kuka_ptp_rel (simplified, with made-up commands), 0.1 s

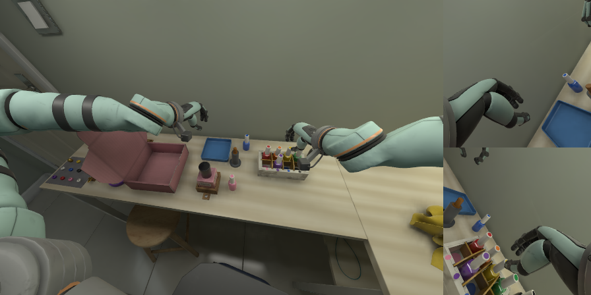R joints 126 57 -117 121 43 -47 115, 550 -49 120, 26 13 -96, 84 46 29, 21, tips 13 23 105, 18 56 106, 3 56 105. L joints 103 95 -91 135 54 -58 98, 531 240 161, 34 -6 -94, -93 14 -34, 20, tips 13 -23 105, 18 -56 106, 3 -55 105. Torso joints 162. Base. Head 19 36. Camera 197 30 472, 60 27 -75, 32 -94 -8

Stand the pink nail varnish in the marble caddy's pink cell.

R: PTP_REL {A1 1.05, A2 -1.36, A3 1.01, A4 1.36, A5 1.91, A6 -2.23, A7 1.36}
R: GRIP(20.9)
L: PTP_REL {A1 0.01, A2 -0.02, A3 0.00, A4 -0.05, A5 0.02, A6 0.04, A7 -0.04}
